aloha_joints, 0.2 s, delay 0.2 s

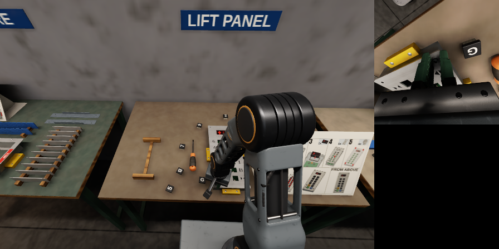R joints -11 27 139 -3 14 -148, 349 55 51, 1 -1 -100, 32 95 -1, 15. Torso joints 579. Base. Camera 21 170 758, 70 3 -72, 4 -100 0
[-0.195, 0.467, 2.420, -0.046, 0.246, -2.576, 0.16, 0.579, 0.000, 0.000, 0.000]

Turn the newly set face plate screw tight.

[-0.191, 0.466, 2.423, -0.040, 0.253, -2.570, 0.00, 0.579, 0.000, 0.000, 0.000]
